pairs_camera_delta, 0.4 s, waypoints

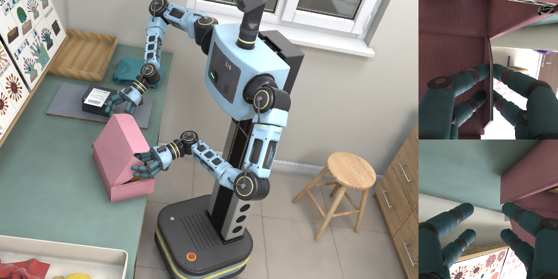R -377 -97 1615, -64 76 -15, 75 55 -37, 31, tips 18 -24 131, 19 24 131, -19 23 131, -19 -24 131. L -256 103 1409, -84 41 -36, 54 67 -51, 0, tips 18 8 129, 19 -4 129, -19 -8 130, -19 4 130. Base. Camera 1960, 18 -75 -64

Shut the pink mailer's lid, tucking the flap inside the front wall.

R: position x=-20 y=-30 z=-36 rotation rx=+14.3 ry=-9.2 rz=-17.8 grip=+9 thumb thumb_x=+0 thumb_y=-5 thumb_z=+0 index index_x=+0 index_y=+5 index_z=+0 middle middle_x=+0 middle_y=+5 middle_z=+0 ring ring_x=+0 ring_y=-5 ring_z=+0 | L: position x=+0 y=+0 z=+1 rotation rx=+0.1 ry=+0.1 rz=-0.1 thumb thumb_x=+0 thumb_y=-25 thumb_z=-16 index index_x=+0 index_y=+36 index_z=-31 middle middle_x=+0 middle_y=+39 middle_z=-33 ring ring_x=+0 ring_y=-40 ring_z=-38 | base forward=+0 left=+0 turn_left=+0.0
